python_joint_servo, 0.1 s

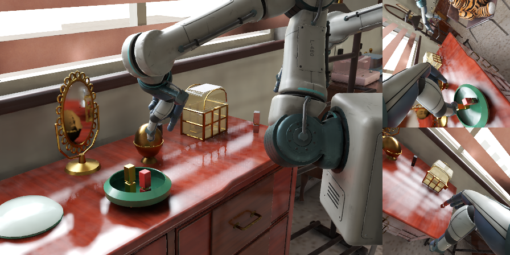R joints 153 3 39 92 -11 -38 12, 538 85 175, -1 -1 -100, 76 65 -1, 93, tips 15 -10 122, 21 103 119, 4 105 123, -13 105 119, -28 101 98. L joints 152 -13 -101 132 -157 114 -17, 206 459 183, 19 28 -94, -82 57 0, 32, tips 15 -12 122, 15 -82 123, 7 -36 87, -9 -31 79, -18 -32 70. Torso joints 685. Camera -671 431 508, 94 -4 -34, -4 -100 1
right.servo_j([2.672, 0.049, 0.678, 1.597, -0.200, -0.672, 0.213])
right.gripper.move(0.093)
right.move_thumb(0.015, -0.010, 0.122)
right.move_index(0.021, 0.103, 0.119)
right.move_middle(0.004, 0.105, 0.123)
right.move_ring(-0.013, 0.105, 0.119)
right.move_little(-0.028, 0.101, 0.098)
left.servo_j([2.656, -0.228, -1.756, 2.307, -2.732, 1.983, -0.290])
left.gripper.move(0.032)
left.move_thumb(0.015, -0.012, 0.122)
left.move_index(0.015, -0.082, 0.123)
left.move_middle(0.007, -0.036, 0.087)
left.move_ring(-0.009, -0.031, 0.079)
left.move_little(-0.018, -0.032, 0.070)
torso.move(0.685)

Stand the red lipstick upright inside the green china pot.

finish()
